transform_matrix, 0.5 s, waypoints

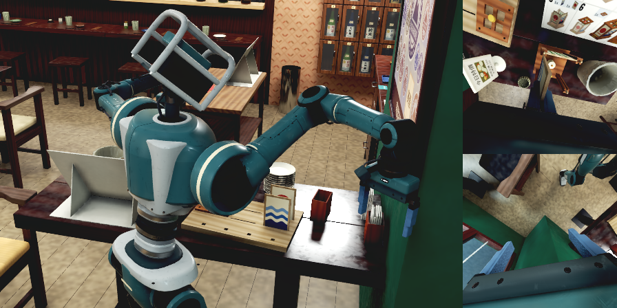R 257 -524 1202, 0 0 -100, 0 100 0, 110. L 394 586 1056, 1 0 -100, -62 78 0, 3. Base. Camera -639 -1062 1800, 58 70 -41, 78 -63 3
right matrix: -1.000 -0.001 0.003 0.257 -0.001 1.000 -0.001 -0.524 -0.003 -0.001 -1.000 1.202; gripper: 0.110
left matrix: -0.783 -0.622 0.007 0.394 -0.622 0.783 0.000 0.586 -0.005 -0.004 -1.000 1.056; gripper: 0.003
base: 0.000 0.000 0.000

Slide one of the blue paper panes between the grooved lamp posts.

right matrix: -1.000 0.000 0.003 0.257 0.000 1.000 -0.001 -0.524 -0.003 -0.001 -1.000 1.202
left matrix: -0.783 -0.622 0.007 0.394 -0.622 0.783 0.001 0.586 -0.006 -0.004 -1.000 0.947; gripper: 0.000
